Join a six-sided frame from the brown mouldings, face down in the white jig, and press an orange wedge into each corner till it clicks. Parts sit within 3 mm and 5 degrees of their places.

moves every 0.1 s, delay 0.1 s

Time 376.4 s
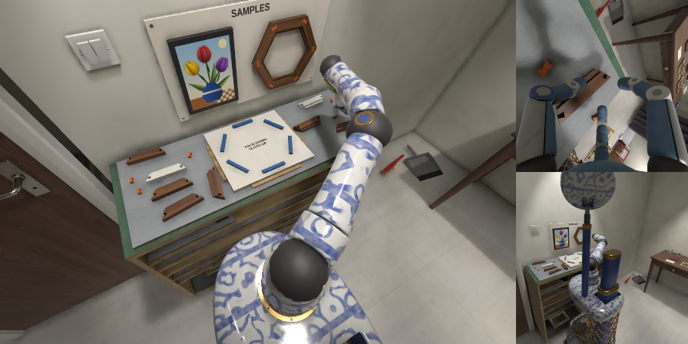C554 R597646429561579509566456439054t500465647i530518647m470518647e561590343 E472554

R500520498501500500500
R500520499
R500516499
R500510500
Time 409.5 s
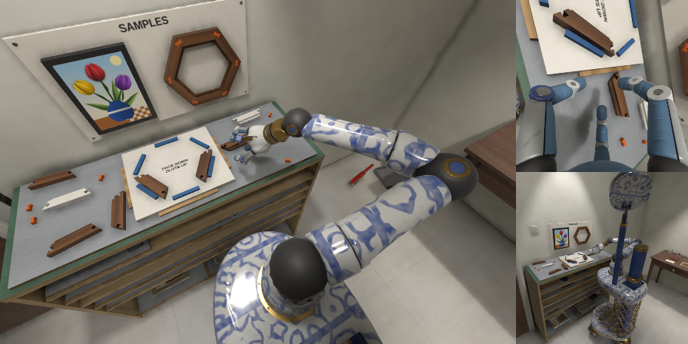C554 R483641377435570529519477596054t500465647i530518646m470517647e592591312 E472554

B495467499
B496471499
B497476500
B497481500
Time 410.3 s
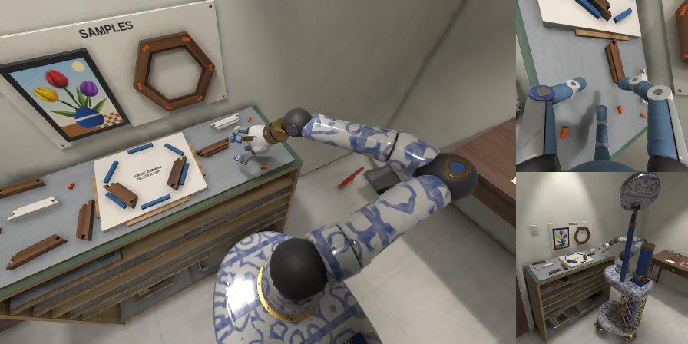C554 R483641377435570529519477596054t500465647i530518646m470517647e589591311 E472554

hold
E511499
E536497
E567495
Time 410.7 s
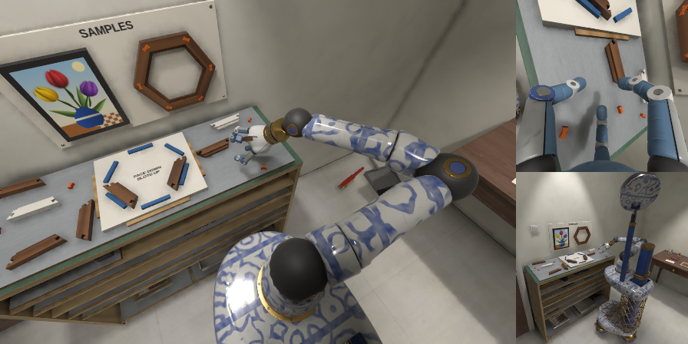C554 R484641377436570530520477595054t500465647i530518646m470517647e590591311 E473554

E590493
E593493
E574494
hold
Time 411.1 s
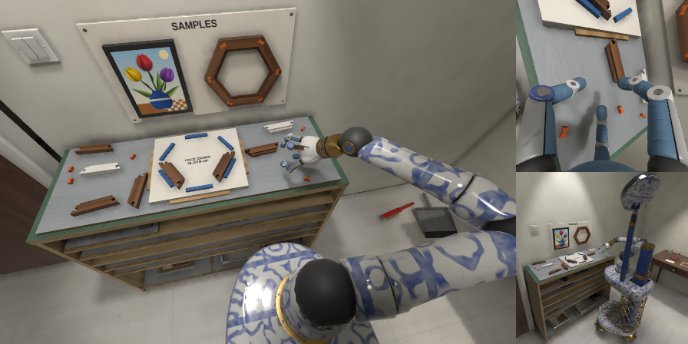C552 R532641373449570549549477584054t500465647i530518646m470517647e611591277 E491552

hold
hold
hold
hold
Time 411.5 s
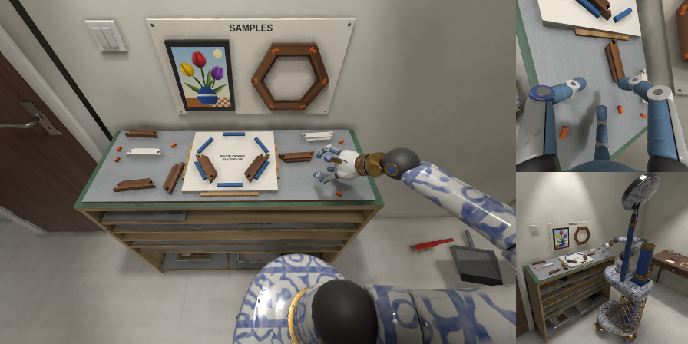C552 R553642366457570556561477576054t500465647i530518646m470517647e617591259 E500552

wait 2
R495500509501492499500
R489499518503484497500
R487500523505477496500
R487499523506472495500e501534543
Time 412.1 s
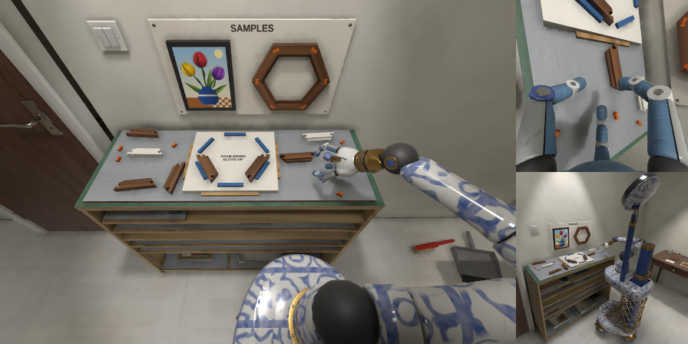C552 R550642370452570552551475582054t500465647i530518646m470517647e618596265 E500552

R487499522507470495500e496533547
R487500522507470495500e492526545
R487500521508470496500e487520546
R487501522508470497500e483517547
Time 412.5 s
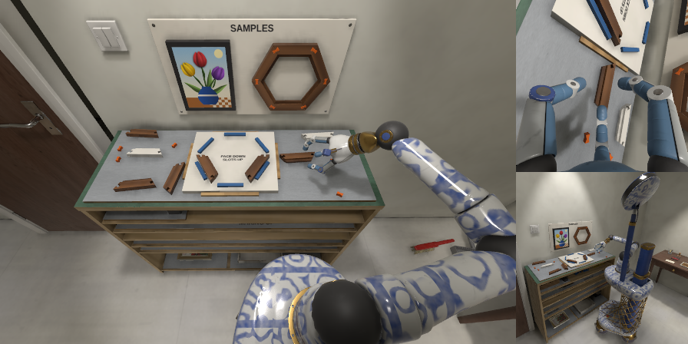C552 R545642379437570534510464593054t500465647i530518646m470517647e616609284 E500552

R486503524508470498500e478514550
R485506525508471498500e474510548
R487511521507479498500
R491514514504488499500
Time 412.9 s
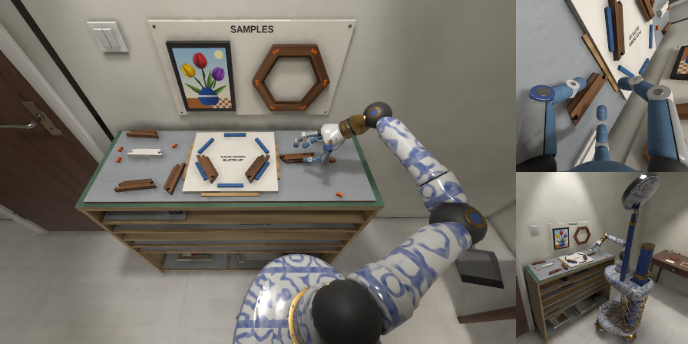C552 R538644389429570511468454583054t500465647i530518646m470517647e607616306 E500552

R496511507502495500500
R499506502
hold
R500500500
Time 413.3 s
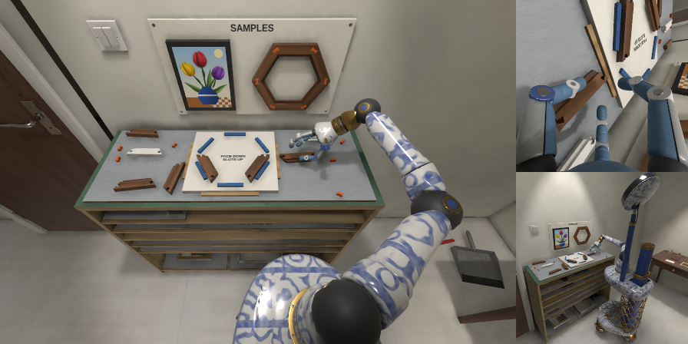C552 R536648392428569506459451577054t500465647i530518646m470517647e603618312 E500552

hold
R500500500
hold
hold
R500506500
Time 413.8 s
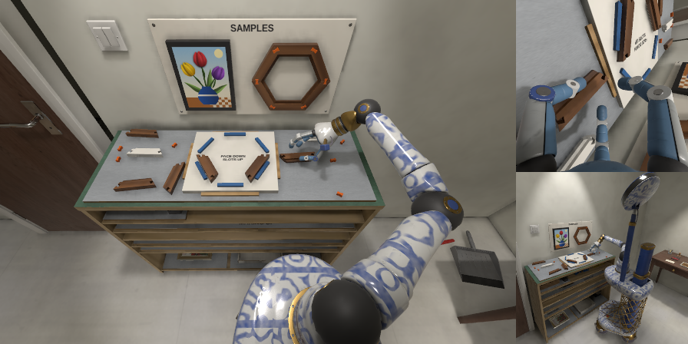C552 R536648392428570506459451577054t500465647i530518646m470517647e603618312 E500552

R500513501
R500517501
R500517501500500499500
R501513500e499508501
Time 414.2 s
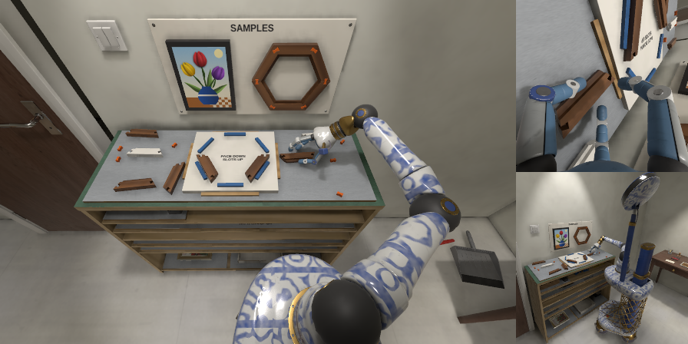C552 R536654393428570506459451577054t500465647i530518646m470517647e603620312 E500552

R501508500
R500503500
hold
R500501500
hold
Rt500501500i498499500m504498499
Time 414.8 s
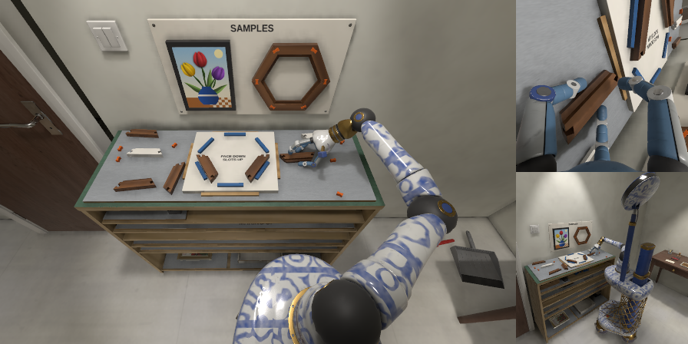C552 R536657393429570506458452577053t500466646i530518646m470517647e602622312 E500552

Rt500504500i494496500m505497499
Ri496498501m505497500
Rt500504500i496498500m504498500
Rt500499500i496498500m500501500
Rt500502500i497498499m504498499
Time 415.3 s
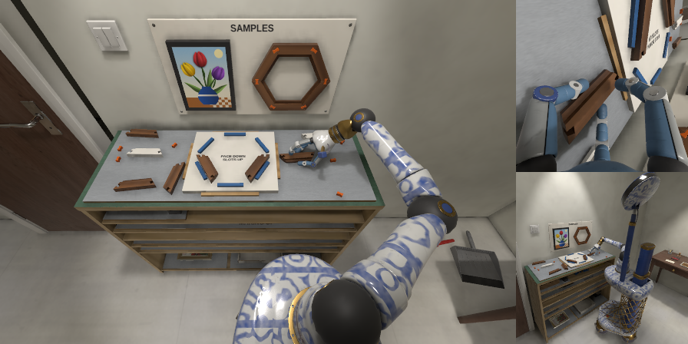C552 R536657393429570506458451577045t500470646i526515647m474515647e602622311 E500552

Rt500505498i494496497m507495497
Ri495497498
Rt500506499i495497499m506495498
Rt500506499i498499500m505494498
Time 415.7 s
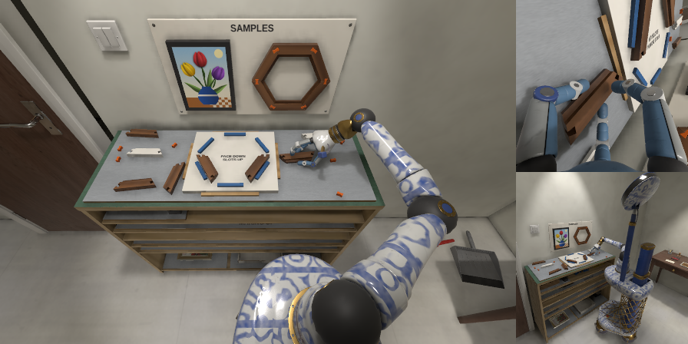C552 R536657393429570506458451577038t500470646i520512644m477515646e603622311 E500552

hold
Rm504493498
hold
R500497500
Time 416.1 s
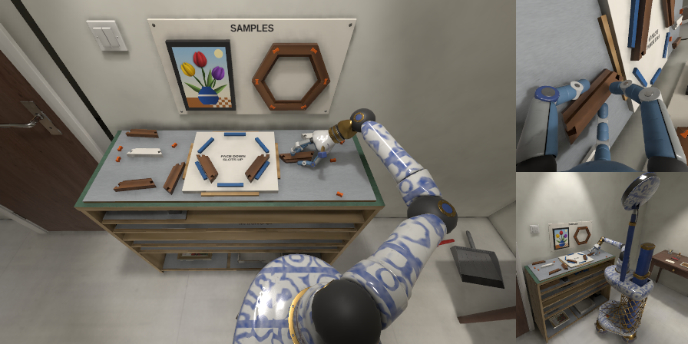C552 R536657393429570506458451577036t500471646i518511644m477515646e603622311 E500552

R500485500
R496472501
R481467507
R464470514500501500500e482486522
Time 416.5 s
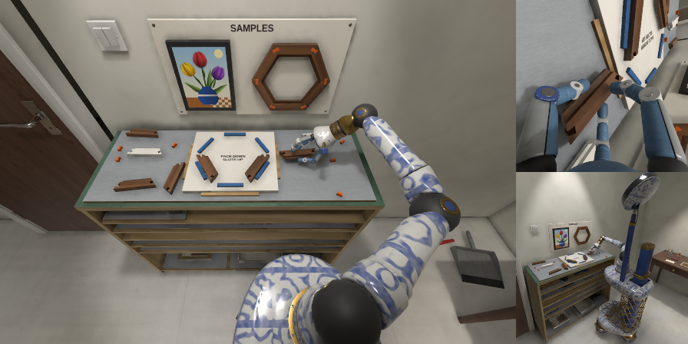C552 R535651393429570506458451577036t500471646i518511644m477515646e602619312 E500552

R452482519e476491525
R447493521500502501500m503493498e473493526
R445498522501503501500e470494527
R445499522501503500500e467495526
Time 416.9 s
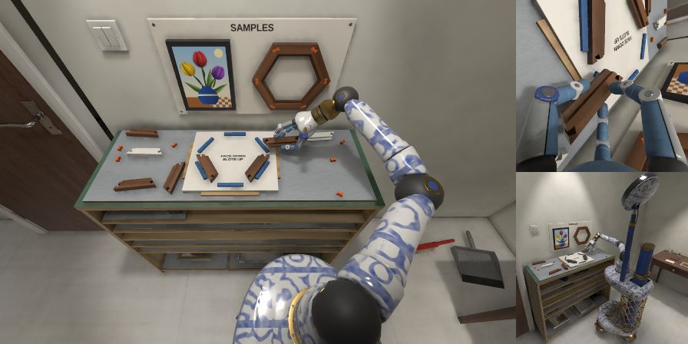C552 R517642400429570507459452578036t500471647i518511644m476515646e592613323 E500552

R445500522500503500500e462496527
R445501522500503501500e459496526
R445502523501503501500e457495523
R447502522501503500500e455497519
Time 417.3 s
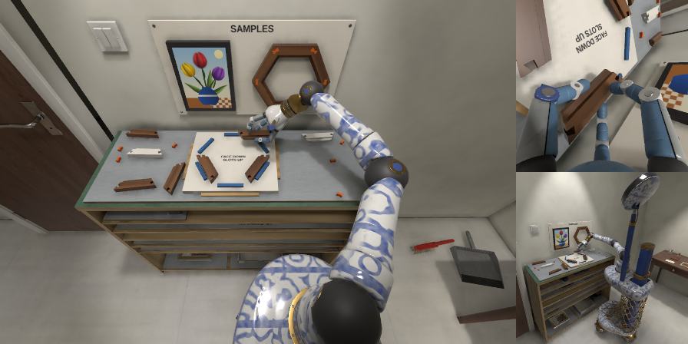C552 R493642410429570509462452579037t500471647i518511644m476514646e576611334 E500552

R458505517e461500515
R471508512501502500500
R486506506
R496505502
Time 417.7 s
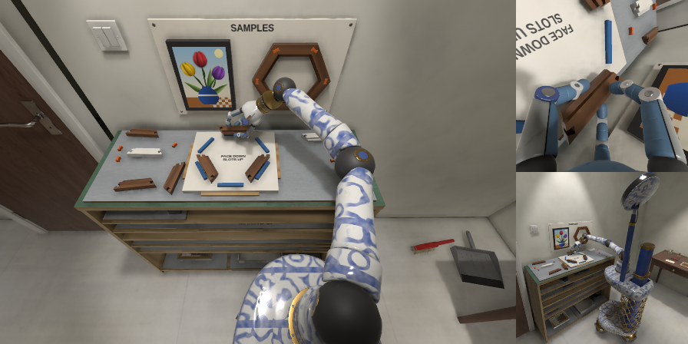C552 R475644418430570511464452580037t500471647i518511644m476514646e559610341 E500552

hold
R500501500
hold
hold
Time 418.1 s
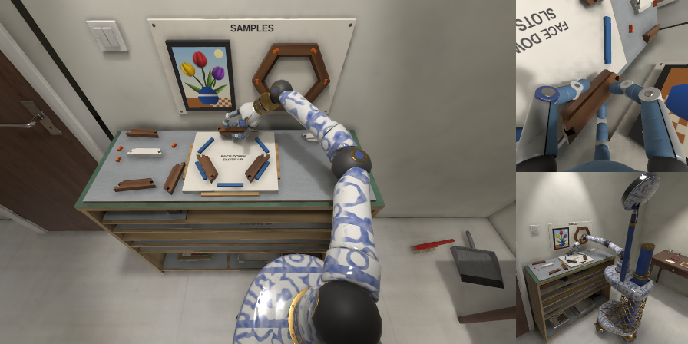C552 R473646418430570512465451580037t500471647i518511644m476514646e558611342 E500552

hold
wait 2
R501499499
hold
hold
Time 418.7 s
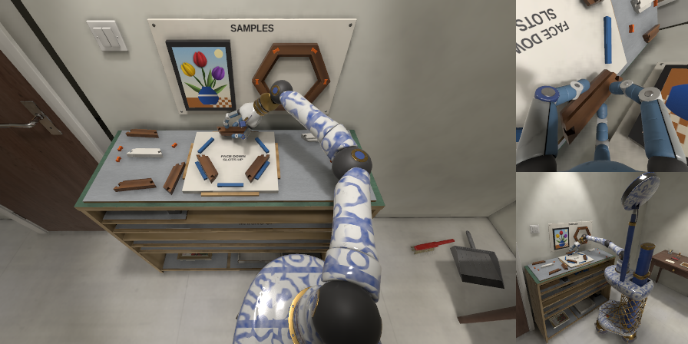C552 R474646418430570512465451580037t500471647i518511644m476514646e559611341 E500552

hold
R501504501497499500500
R501509500495499500500
R500510498
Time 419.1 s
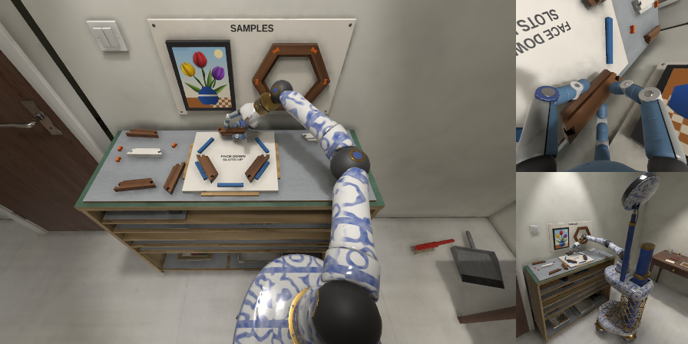C552 R474648418429570508464454581037t500471647i518511644m476514646e557612342 E500552

R501509496
R501508497
R500507498
R500505499
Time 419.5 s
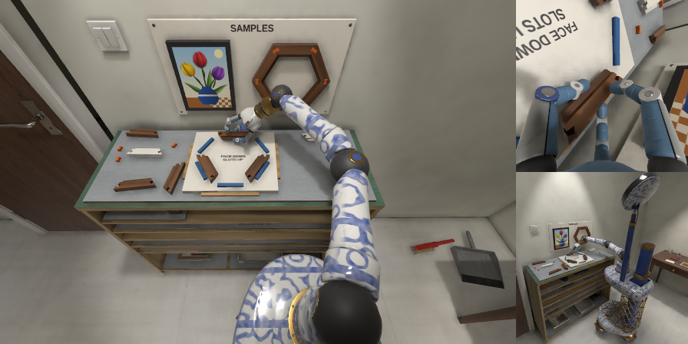C552 R474651417430570508464455582037t500471647i518511644m476514646e558614342 E500552

R500503500
R500502501
hold
hold
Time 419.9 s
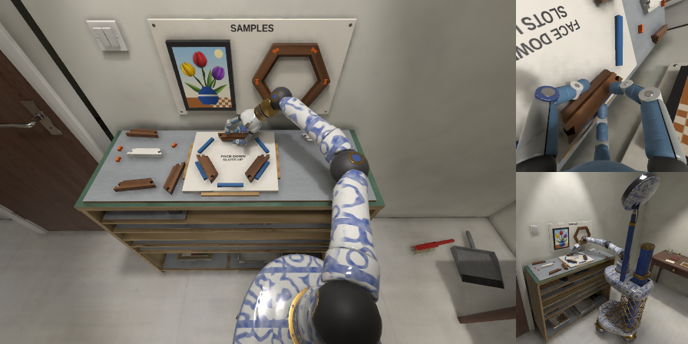C552 R474653417430570508464455582037t500471647i518511644m476514646e558614342 E500552

R500500500t500504499m503495499
Rt500502500m501498500
Rt500499500m499500500
Rt500499500i501501500m499501500
Rt500498500i502501500m498501500
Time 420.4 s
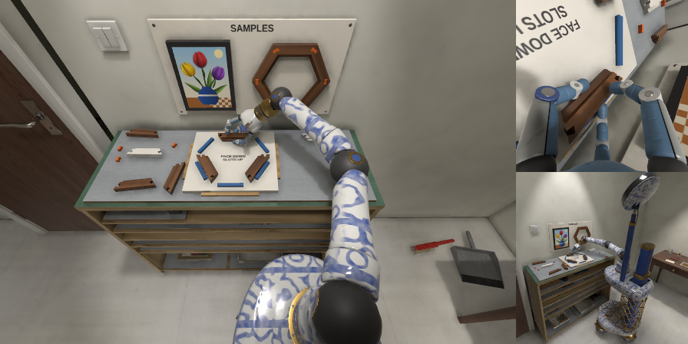C552 R474653417430570508464455582038t500470647i518511644m475515646e558614342 E500552

Rt500498500i503502500m497501500
Rt500495500i507504501m495502500
Ri508505501m494502500
Rt500495500i508504502m493502501
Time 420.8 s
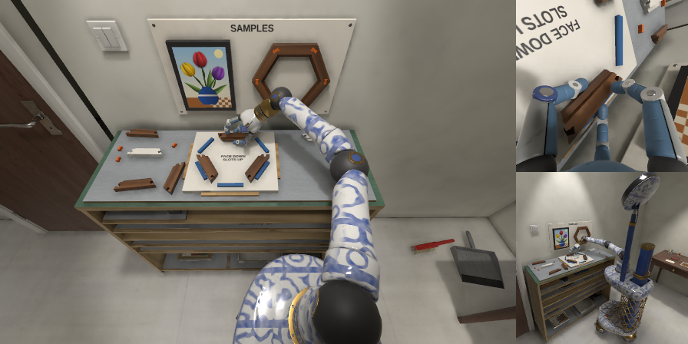C552 R474653417430570508464455582043t500467647i522513645m474516646e558614342 E500552

Rt500495500m494502501
R500498500i503502501m494501501
R497487498499500500500
R490475494t500499500i501501500
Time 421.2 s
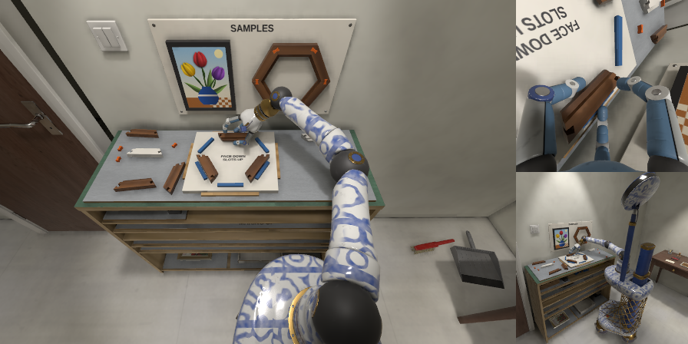C552 R474652417430571508464455582055t500463646i529517647m469519646e558614342 E500552

R474475483498499501500t500502500m502499500e494488501
R458483473497498501500t500503500m503499500e489492502
R450492468496498500500m503499500e486496502
R449497466495498500500e481497504
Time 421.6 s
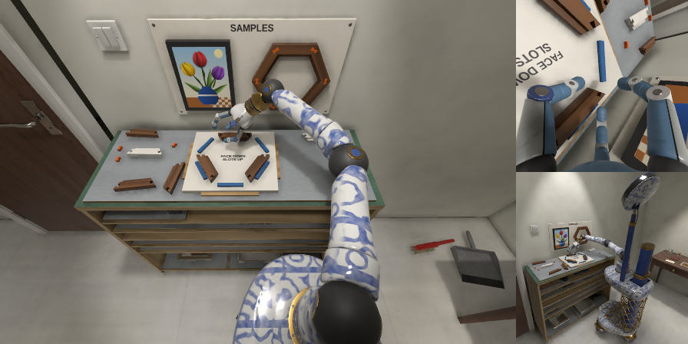C552 R463643411429570505464457583056t500464646i530517647m467518647e555608342 E500552

R448499467495498501500m501500500e476498505
R448501468494497501500m501500500
R448500467494497500500
R449499467494497500500
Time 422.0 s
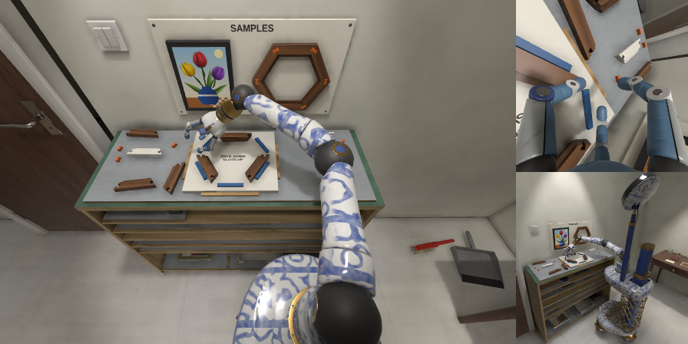C552 R440642396429570497461463584055t500465646i530517647m469518647e545608344 E500552

R449499466494497500500e465501500
R449500467494497500500
R449500468494498500500
R449499468495498499500
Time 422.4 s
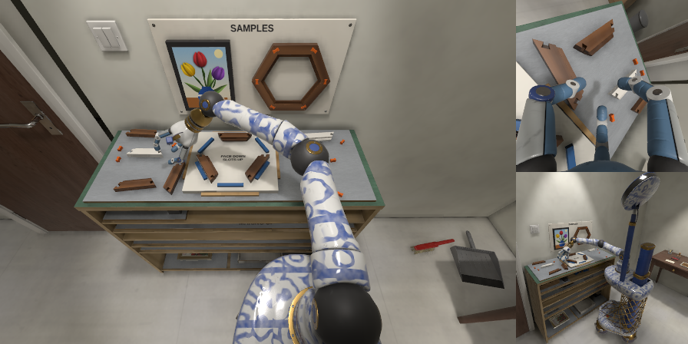C552 R418642381430570488457472586054t500465646i530517647m469518647e529607344 E500552

R449501467496498499500
R451505468497498500500e459505489
R464511477498499500500e469510491
R478516486
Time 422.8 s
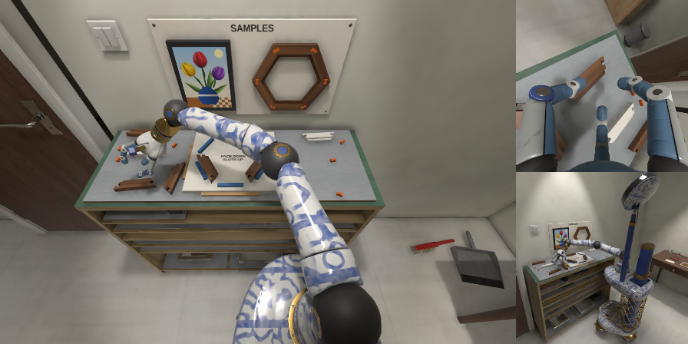C552 R396643367431570481453478586054t500465646i530517647m469518647e510606340 E500552

R490512494
R498506498
hold
hold
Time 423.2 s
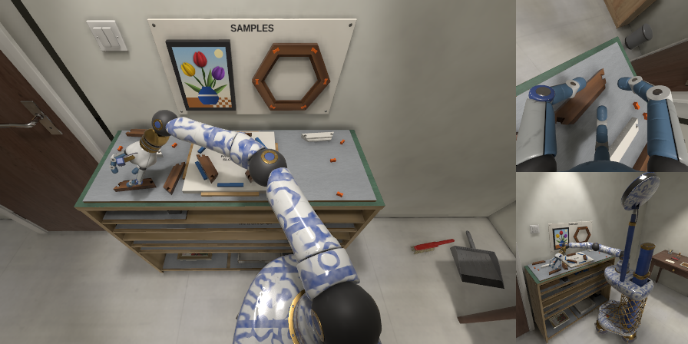C552 R390648363431570480453479586054t500465646i530517647m469518647e505609339 E500552

R500500501
hold
hold
hold
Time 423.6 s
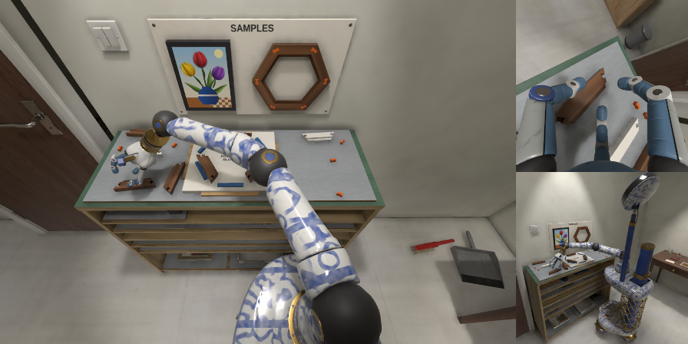C552 R390649364431570480453479586054t500465646i530517647m469518647e505609339 E500552

R500506500
R500512501
R500516501
R500517500
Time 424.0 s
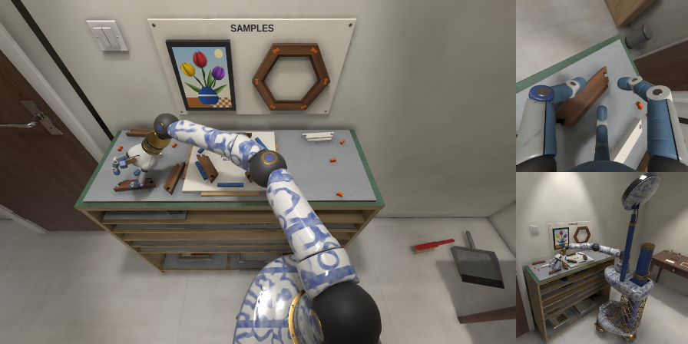C552 R389652364431570480453479586054t500465646i530517647m469518647e505611339 E500552

R500513500
R500507500
hold
hold
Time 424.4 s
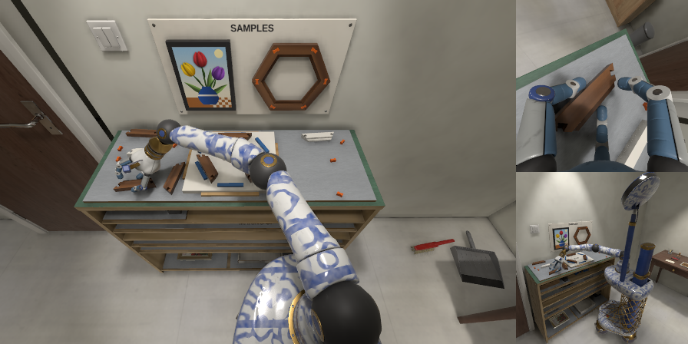C552 R389657364431570480453479586054t500465646i530517647m470518647e505613339 E500552

hold
Rt500505500i496497500m504497500
R500500500
Rt500505500i496498500m504497500
Rt500505500i496498500m505497500
Rt500501500i499500500m501499500
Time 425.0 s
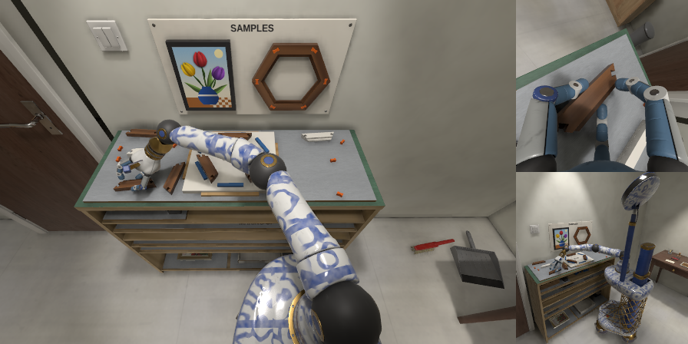C552 R389657364431570480453479586045t500470647i526515647m474515647e505614339 E500552

Rt500503499i496498499m505497498
Rt500505498i494497498m507495497
hold
Rt500506498i495497498m507494497
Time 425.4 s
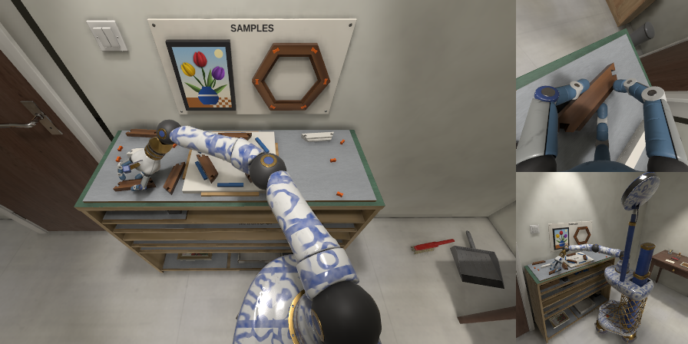C552 R389657364431570480453479586040t500471646i522513646m475515646e504614339 E500552

Rm506494498
hold
Rm505493498
hold
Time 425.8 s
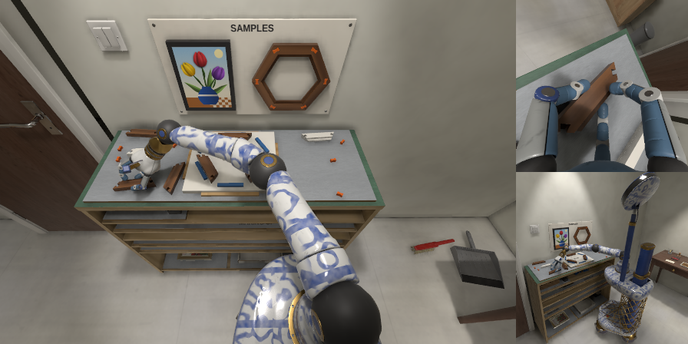C552 R389657364431570480453479586036t500471646i518510644m476516646e504614339 E500552

R500491500
R501477500
R512468500
R532467501499501500500e534484511
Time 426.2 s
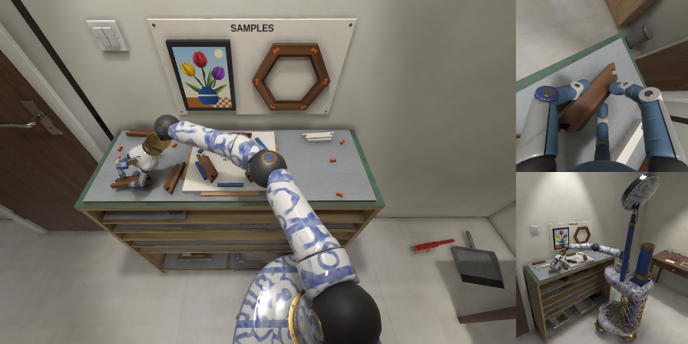C552 R391649364431570480453479586036t500471646i518510644m476515646e507609339 E500552

R549475502499501500500e554487513
R558488502500502500500e565492511
R561498501500502500500e566497507
R563500501499502500500e564499502
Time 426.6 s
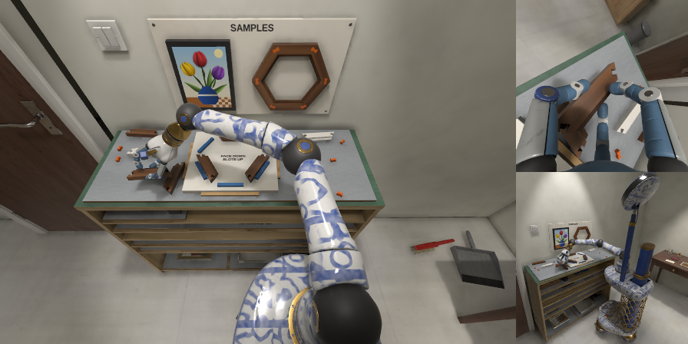C552 R411642365430570483456478587036t500471646i518510644m476515646e525605343 E500552

R563500501499503500500m505492497e563498496
R562500501499503499500e558500492
R562500501499503499500e556502488
R562501501499503500500e555503484
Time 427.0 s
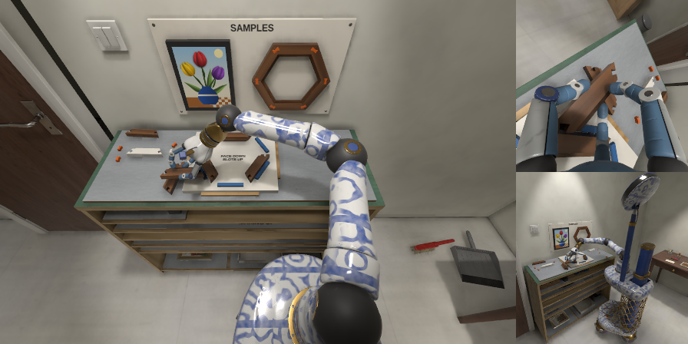C552 R438642365430570486461479590036t500471646i518510644m476515646e553604342 E500552

R562501501499502500500e553504480
R562502502499502499500e550507477
R554504502e540509479
R541507501
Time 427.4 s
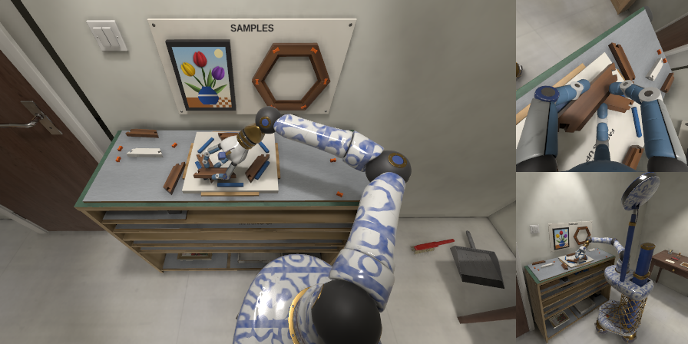C552 R464643366429570489465479591036t500471646i518510644m476515646e576606334 E500552

R524508501500500500500
R510506500
R502503500
hold
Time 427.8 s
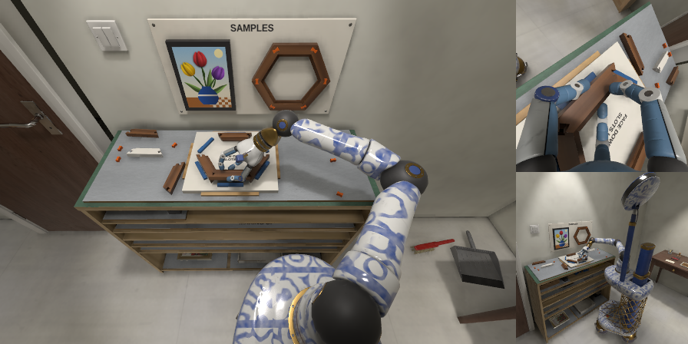C552 R473646366429569489465479591036t500471646i518510644m476515646e585609328 E500552

hold
hold
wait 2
R500504500500500499500m504492498
R500508501501501498500
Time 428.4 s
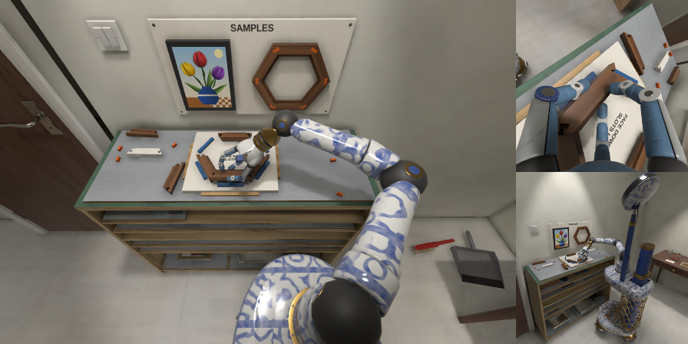C552 R473646366429570489465479591036t500471646i518510644m476515646e585609328 E500552

R499509502
R500508503
R500507503
R500506502
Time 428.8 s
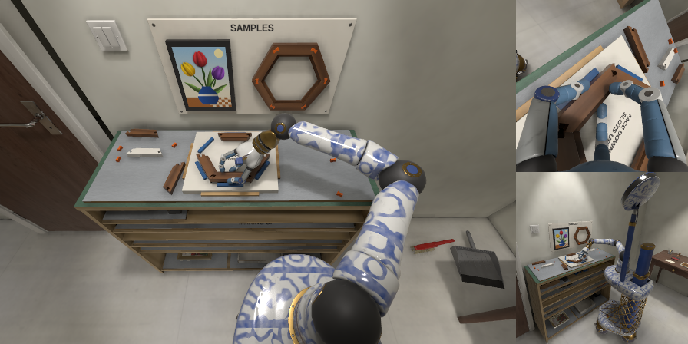C552 R473650367430571490465479592036t500471646i518510644m475514647e585609329 E500552

R500505500
R500504500
R500503499
hold
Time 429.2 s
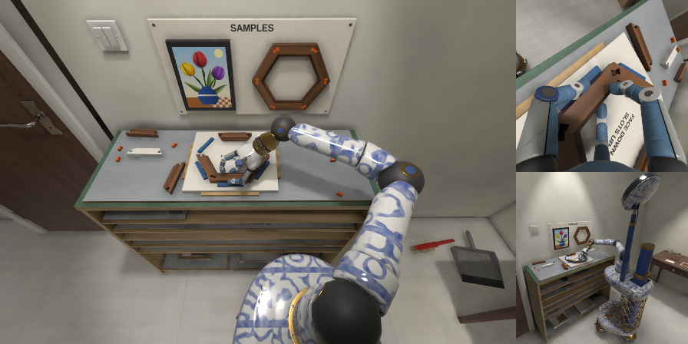C552 R473652367430571490465479591036t500471646i518510644m475514647e585610329 E500552

Rm506493497
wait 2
Rt500502500m503496499
Rt500499500m500499500
Ri501501500m499500500
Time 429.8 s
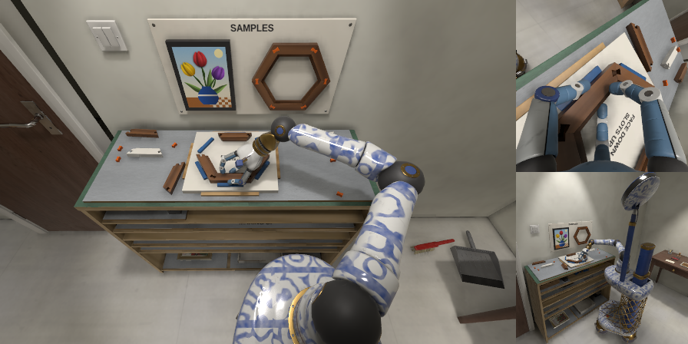C552 R473652367430571490465479592037t500472646i518510644m474516647e585610329 E500552

Rt500498500i502501500m499500500
Rt500497500i503502500m498500500
Rt500496500i503502500m497501499
Rt500493501i508504502m496502500
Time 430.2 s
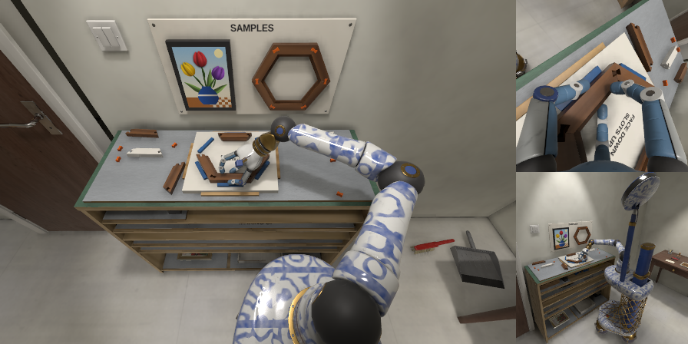C552 R473652367430571490466479592040t500471645i520512644m473517647e585610329 E500552

Rt500491501i508505502m496502499
Rt500491502i507504502m496501500
Rt500491502i505503501
R498494500t500492502e500499500
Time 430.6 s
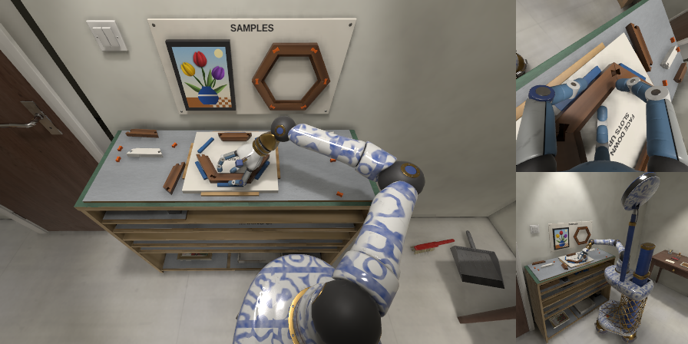C552 R473652367430571490466479592051t500466646i528516646m470518646e585610329 E500552

R495482500501502500500t500492502e499491500
R486476500503510499500t500499500m500500501e497475499
R473480501504521498500t500505499m501500500
R465487501505528497500
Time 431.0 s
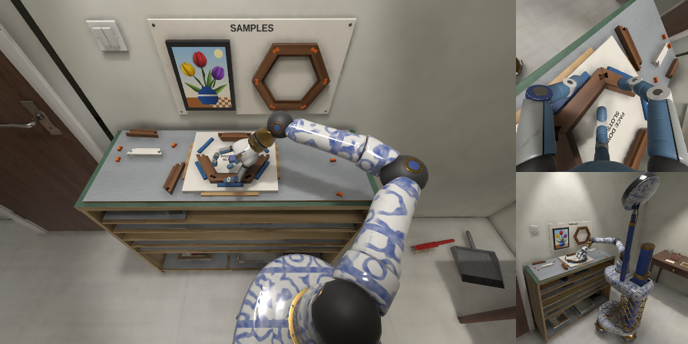C552 R468645368431572499475477594058t500460647i530517646m468518647e584605329 E500552

R466494500506531497500t500504500e461415490
R469498498505531496500e444414484
R472499498504531496500t500501500e434431485
R472498500504531495500e434457492
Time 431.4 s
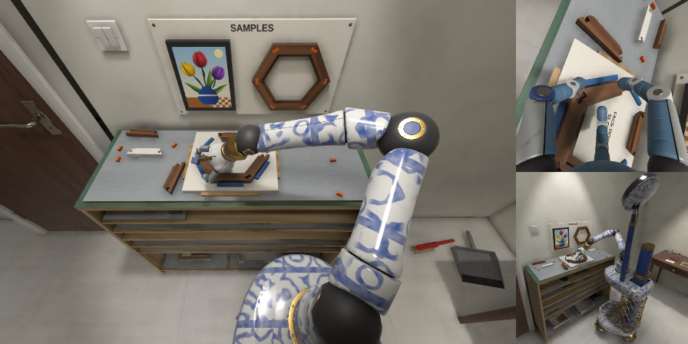C552 R453643369445575537522470593055t500465647i530517646m469518646e560566324 E500552

R472498502504531495500e435479500
R472498502503532495500e434493503
R472498502502532494500e432502503
R471498502501532493500e429510503
